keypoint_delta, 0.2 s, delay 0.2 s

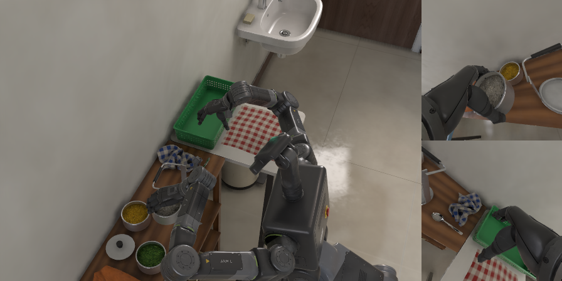R 3 1484 1391, 0 100 0, -95 0 31, 96, tips 15 -12 123, 21 106 124, 4 106 125, -13 107 122, -28 104 102. L -165 1484 994, -14 99 0, 99 14 -1, 96, tips 15 12 122, 21 -110 121, 4 -106 125, -13 -104 122, -28 -106 101. Base. Camera 1656, 0 75 66, 100 1 0

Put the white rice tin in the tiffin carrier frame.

R500500501 L529465563495500490507501519t496490502i499511504m501509501r501505501l500501500 B500500500
